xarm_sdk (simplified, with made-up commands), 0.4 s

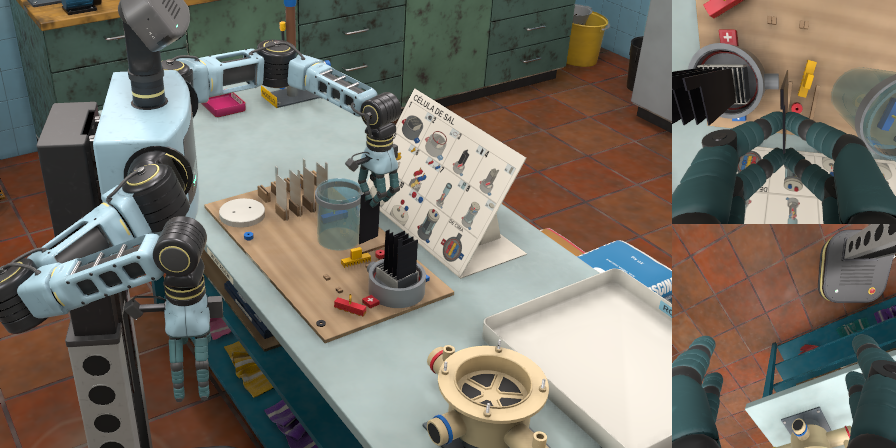R 131 -490 318, 0 0 -100, 0 100 0, 112, tips 19 -66 131, 19 66 131, -19 66 131, -19 -66 131. L 520 170 208, 0 0 -100, -52 86 0, 0, tips 19 6 130, 19 -6 131, -19 -5 130, -19 5 130. Base. Camera 248 -1570 1248, 8 84 -53, 100 -10 0
right.set_servo_cartesian([131.5, -490.0, 318.5, 179.9, -0.1, -180.0])
right.set_gripper_position(850)
right.move_thumb(18.6, -65.9, 131.1)
right.move_index(18.6, 65.7, 131.2)
right.move_middle(-18.6, 65.7, 131.2)
right.move_ring(-18.6, -65.8, 131.2)
left.set_servo_cartesian([520.3, 170.4, 207.7, -180.0, -0.1, -149.0])
left.set_gripper_position(0)
left.move_thumb(18.7, 5.9, 129.8)
left.move_index(18.6, -5.5, 130.7)
left.move_middle(-18.6, -4.7, 130.1)
left.move_ring(-18.6, 4.9, 130.1)
base.move(0.0, 0.0, 0.0)

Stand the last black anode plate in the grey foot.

right.set_servo_cartesian([131.4, -489.9, 318.5, 179.9, -0.1, -180.0])
right.move_thumb(18.6, -65.8, 131.2)
right.move_ring(-18.6, -65.7, 131.2)
left.set_servo_cartesian([550.9, 120.3, 204.2, -180.1, -0.2, -148.9])
left.move_thumb(18.7, -13.5, 118.4)
left.move_index(18.6, 26.4, 107.8)
left.move_middle(-18.6, 24.7, 108.4)
left.move_ring(-18.6, -24.7, 108.4)
base.move(-0.1, 0.2, 0.0)
